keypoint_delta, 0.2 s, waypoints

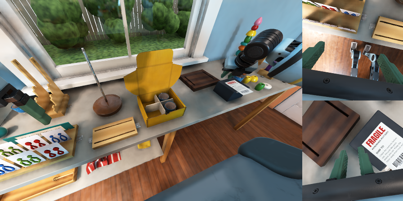R 401 291 468, 15 86 49, 95 0 -30, 23. L -316 208 118, 0 100 0, 94 0 34, 110. Base. Head -20 46. Camera 423, 0 72 70, 100 0 0

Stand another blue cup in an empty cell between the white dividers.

R555505529496501496497502497 L500500500 B500500500 E501500
